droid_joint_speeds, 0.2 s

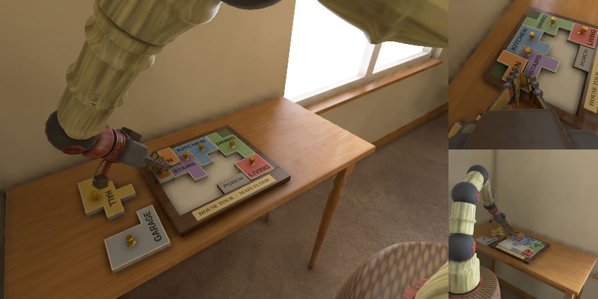R joints -14 29 37 69 133 -60 -55, 696 -19 61, 9 -63 -77, -99 -15 0, 15. Torso joints 140. Camera 216 297 526, 50 -62 -61, -79 -62 -2

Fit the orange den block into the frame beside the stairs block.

[0.00, 0.07, 0.01, -0.03, -0.02, 0.03, 0.03, 1.00, 0.000]
